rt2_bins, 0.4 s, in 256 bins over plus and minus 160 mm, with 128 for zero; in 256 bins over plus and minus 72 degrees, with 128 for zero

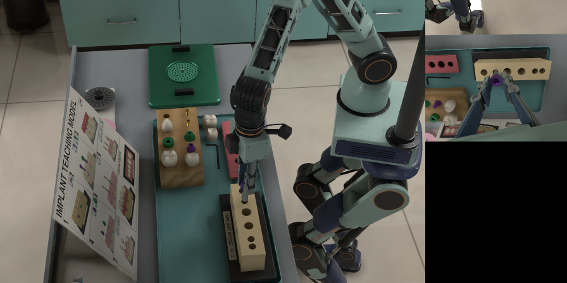R 294 417 156, 1 1 -100, -52 85 0, 24. Camera 155 1427 1318, 15 -69 -71, -98 -21 0

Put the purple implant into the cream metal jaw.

0 128 127 121 128 128 128 255
